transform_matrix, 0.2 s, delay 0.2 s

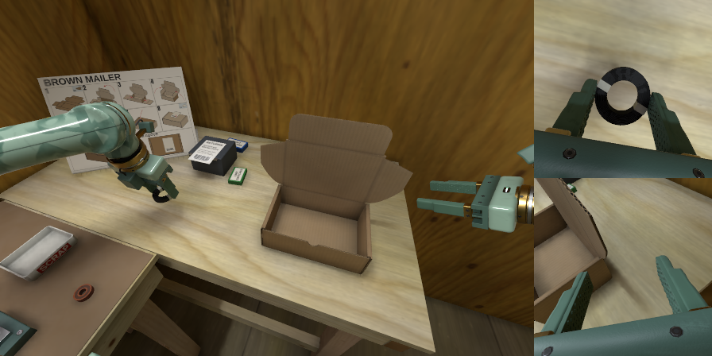R 546 -224 149, 45 74 -50, 85 -52 0, 66. L 439 376 97, 24 -1 -97, -2 -100 0, 53. Base. Head 16 42. Camera 154 23 479, 71 20 -67, 28 -96 0
right matrix: 0.261 0.853 0.452 0.546 0.425 -0.522 0.739 -0.224 0.867 -0.001 -0.499 0.149; gripper: 0.066
left matrix: 0.969 -0.025 0.244 0.439 -0.023 -1.000 -0.009 0.376 0.244 0.003 -0.970 0.097; gripper: 0.053
base: 0.000 0.000 0.000
head: 0.280 0.741

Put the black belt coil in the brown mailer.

right matrix: 0.262 0.853 0.451 0.547 0.425 -0.522 0.740 -0.225 0.867 -0.002 -0.499 0.149
left matrix: 0.970 -0.024 0.242 0.469 -0.023 -1.000 -0.008 0.279 0.243 0.002 -0.970 0.109; gripper: 0.051
